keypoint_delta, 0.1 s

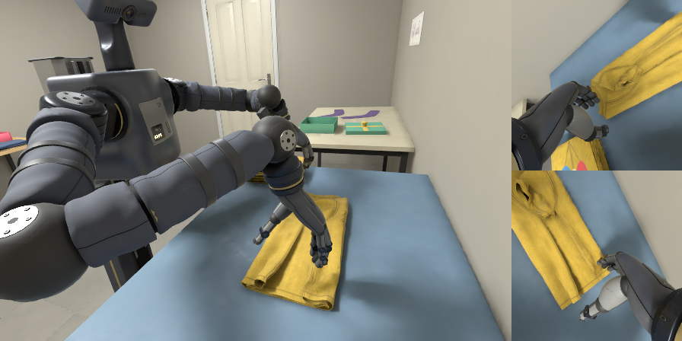R 35 332 405, -40 92 -2, 91 40 5, 96, tips 15 -12 123, 21 106 124, 4 106 125, -13 107 121, -28 103 103. L 91 308 762, -16 98 6, -92 -17 34, 50, tips 15 -14 124, 21 -79 125, 4 -79 125, -13 -80 122, -28 -82 109. Base. Camera 432, -3 38 92, 100 8 0

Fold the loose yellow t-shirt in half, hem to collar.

R485502483502499506493497498t500500500i500500500m500500500r500500500l500501500 L496500482498500505504501497t500500500i500499500m500499500r500500500 B505500517
